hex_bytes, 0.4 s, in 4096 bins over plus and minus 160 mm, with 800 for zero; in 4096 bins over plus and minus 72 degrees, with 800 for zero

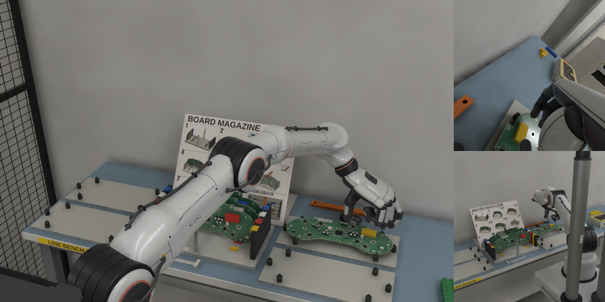R 399 873 1220, -1 100 -5, 94 -1 -35, 29, tips 23 31 155, 23 101 157, 9 62 106, -14 57 94, -30 55 84. Base. Camera 920, -1 45 89, 100 1 0

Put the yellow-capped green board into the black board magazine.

80B7EF948800800800C8A800800800800800800800800800800800800800800800800800800
